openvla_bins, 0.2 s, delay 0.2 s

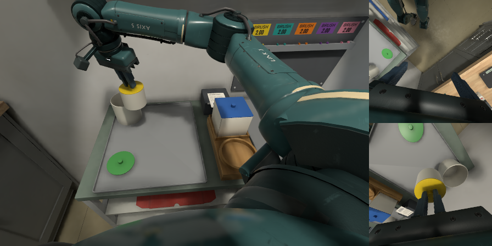R -177 -128 529, 11 53 84, -89 -32 31, 14. L -408 90 47, 0 70 71, -76 46 -46, 110. Base. Head -40 45. Camera 1369, 0 -71 -71

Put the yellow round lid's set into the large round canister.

162 120 140 128 128 128 1 128 128 128 128 128 128 255 128 128 128 128 128
